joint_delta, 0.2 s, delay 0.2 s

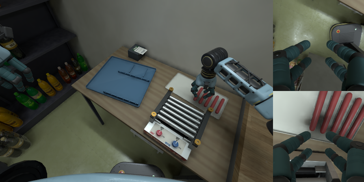R joints 56 44 -58 84 58 -102 138, 514 -305 826, -6 -18 -98, -27 -94 19, 25, tips 19 -21 131, 19 20 131, -19 21 132, -19 -21 132. L joints 109 92 -79 122 -74 115 -64, 330 383 1069, 0 -1 -100, -13 -99 0, 28, tips 19 22 131, 19 -22 131, -19 -22 131, -19 22 131. Torso joints 655. Base. Camera 125 7 1345, 58 5 -81, 8 -100 0

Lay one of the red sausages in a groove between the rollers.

R566358482192437522531499t500500500i500500500m500500500r500500500 L500501500501501500500501i500499500m500500500r500500500 B500500500
